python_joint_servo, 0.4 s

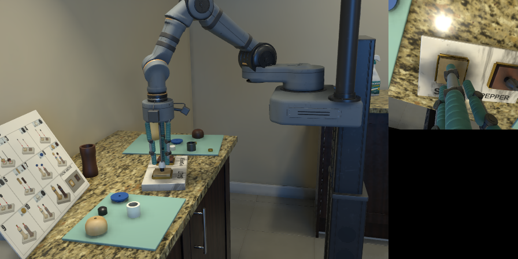R joints 1 -42 45 106 -10 34 -35, 497 241 84, 0 -1 -100, 93 -36 1, 34. Torso joints 919. Base. Camera 35 1336 512, 29 -92 -27, -96 -29 -4
arm.servo_j([0.018, -0.741, 0.783, 1.845, -0.170, 0.598, -0.614])
arm.gripper.move(0.034)
torso.move(0.919)
base.move(0.000, 0.000, 0.000)

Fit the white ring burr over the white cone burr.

arm.servo_j([0.010, -0.731, 0.693, 1.848, -0.195, 0.699, -0.646])
arm.gripper.move(0.042)
